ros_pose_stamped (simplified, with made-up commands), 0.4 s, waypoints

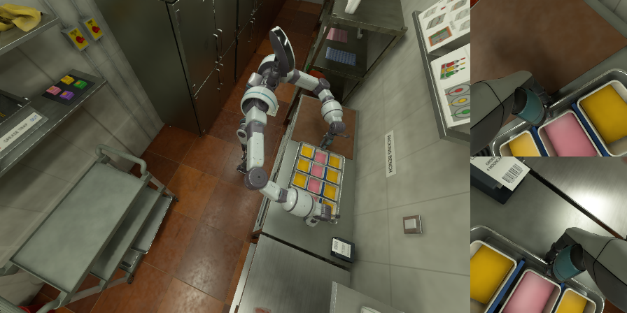R 621 -629 58, 0 61 -79, -2 -79 -61, 0, tips 22 54 151, 31 72 155, 6 72 156. L 632 -44 59, -2 -59 -81, -1 -81 59, 0, tips 22 -54 151, 29 -72 156, 5 -72 156. Base. Camera 157 -1013 1288, -15 44 -89, 93 37 3
right_pose: {position: {x: 0.6205, y: -0.6286, z: 0.0583}, orientation: {x: -0.947, y: 0.010, z: 0.005, w: 0.321}}
right_gripper: {position: 0.0000}
right_thumb: {thumb_x: 0.0222, thumb_y: 0.0537, thumb_z: 0.1514}
right_index: {index_x: 0.0308, index_y: 0.0716, index_z: 0.1555}
right_middle: {middle_x: 0.0055, middle_y: 0.0717, middle_z: 0.1561}
left_pose: {position: {x: 0.6322, y: -0.0437, z: 0.0594}, orientation: {x: 0.951, y: -0.010, z: -0.008, w: 0.309}}
left_gripper: {position: 0.0000}
left_thumb: {thumb_x: 0.0216, thumb_y: -0.0544, thumb_z: 0.1513}
left_index: {index_x: 0.0289, index_y: -0.0722, index_z: 0.1560}
left_middle: {middle_x: 0.0046, middle_y: -0.0722, middle_z: 0.1562}
base: {forward: 0.0000, left: 0.0000, turn_left: 0.000}

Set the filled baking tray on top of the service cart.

right_pose: {position: {x: 0.6170, y: -0.6089, z: 0.1343}, orientation: {x: -0.946, y: 0.010, z: -0.001, w: 0.323}}
right_thumb: {thumb_x: 0.0269, thumb_y: 0.0888, thumb_z: 0.1313}
right_index: {index_x: 0.0282, index_y: 0.0403, index_z: 0.1398}
right_middle: {middle_x: 0.0066, middle_y: 0.0518, middle_z: 0.1466}
left_pose: {position: {x: 0.6279, y: -0.0213, z: 0.1365}, orientation: {x: 0.949, y: -0.011, z: -0.003, w: 0.316}}
left_thumb: {thumb_x: 0.0268, thumb_y: -0.0897, thumb_z: 0.1314}
left_index: {index_x: 0.0289, index_y: -0.0390, index_z: 0.1396}
left_middle: {middle_x: 0.0066, middle_y: -0.0532, middle_z: 0.1465}
base: {forward: -0.0001, left: 0.0001, turn_left: 0.000}
